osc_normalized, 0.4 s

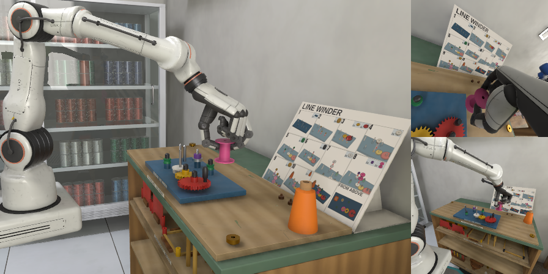R 507 -387 150, 1 -1 -100, 76 -65 1, 12, tips 24 41 154, 26 86 156, 9 64 89, -14 61 80, -31 59 72. Base. Camera -91 -1173 389, 55 81 -20, 83 -56 2

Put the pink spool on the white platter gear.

[-0.103, 0.528, 0.169, 0.000, 0.000, 0.000, 1.00, 0.000, 0.000, 0.000, 0.000, 0.000, 0.000, 0.000, 0.000, 0.000, 0.000, 0.000, 0.000, 0.000, 0.000, 0.000, 0.000, 0.000, 0.000]
